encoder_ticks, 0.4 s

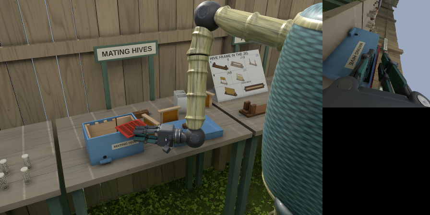R joints 103 -5 25 117 -26 90 64, 657 156 987, 77 64 0, 0 0 100, 22. Torso joints 792. Base. Camera -78 685 1553, 67 -60 -44, -67 -74 -2
3224,1992,2331,3377,1749,3072,2779,22,792,0,0,2048

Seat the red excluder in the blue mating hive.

3224,1993,2330,3376,1748,3070,2780,0,792,0,0,2048
